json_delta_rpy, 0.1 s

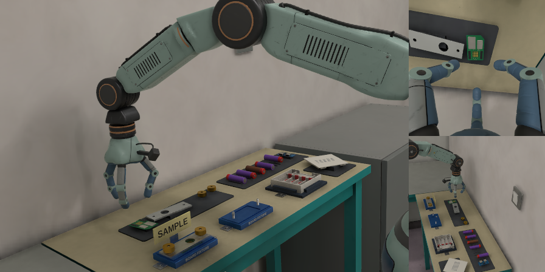R 639 -65 79, 1 1 -100, 68 73 2, 68, tips 0 -43 145, 36 21 144, -36 21 144. Base. Camera 53 842 485, 38 -89 -25, -93 -37 -8

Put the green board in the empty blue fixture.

{"arm": {"position": {"x": -5.7, "y": -9.2, "z": -8.7}, "rotation": {"roll": 1.5, "pitch": -1.3, "yaw": 0.0}}}
